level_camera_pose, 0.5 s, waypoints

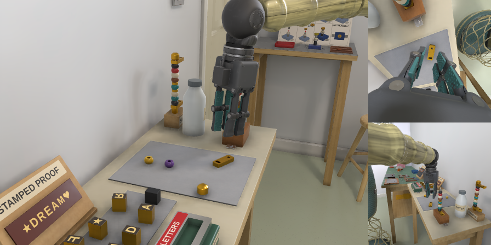R 102 312 792, -8 99 -6, 56 -1 -83, 29. Camera 399, 1 36 93, 100 -2 0
R526578448492599494556499417029

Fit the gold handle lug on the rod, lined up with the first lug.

R524592444500600500567500426028
